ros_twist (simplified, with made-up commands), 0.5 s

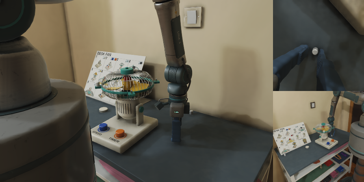R 555 51 18, -1 -1 -100, 75 67 -2, 30. Base. Camera 12 -460 464, 54 77 -33, 81 -59 -4

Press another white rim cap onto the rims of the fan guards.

twist: {linear: {x: -0.001, y: -0.001, z: -0.008}, angular: {x: 0.00, y: 0.00, z: 0.00}}
gripper: {position: 0.000}
cmd_vel: {linear: {x: 0.000, y: 0.000}, angular: {z: 0.000}}
